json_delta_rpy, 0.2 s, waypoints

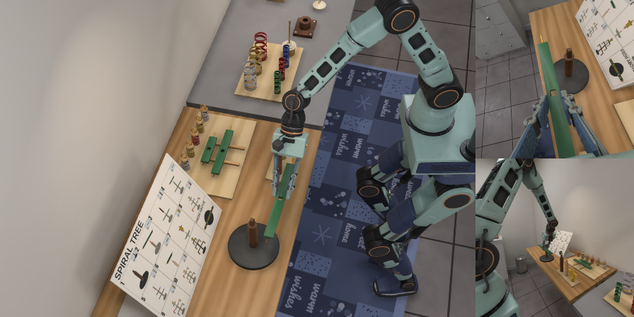R 501 253 972, 15 51 -85, 96 -26 1, 27. Base. Camera 540 1231 2435, 5 -60 -80, -100 -2 -5

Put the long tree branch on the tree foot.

{"arm": {"position": {"x": 19.5, "y": 0.9, "z": 35.3}, "rotation": {"roll": -1.2, "pitch": 0.9, "yaw": 1.2}, "grip": 0.00}, "base": {"forward": 0.0, "left": 0.1, "turn_left": 0.0}}
